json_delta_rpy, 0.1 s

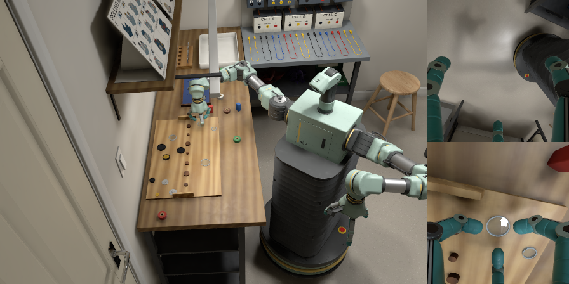R 138 -653 31, 0 0 -100, -37 93 0, 48, tips 0 -32 132, 28 16 132, -27 16 132. L 404 304 213, 0 0 -100, 0 -100 0, 142, tips 0 82 147, 71 -41 147, -71 -41 147. Base. Camera 1277 469 1451, -52 -48 -71, -62 78 -6

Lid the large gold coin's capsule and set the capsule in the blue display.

{"right": {"position": {"x": -0.4, "y": -0.2, "z": -3.6}}}
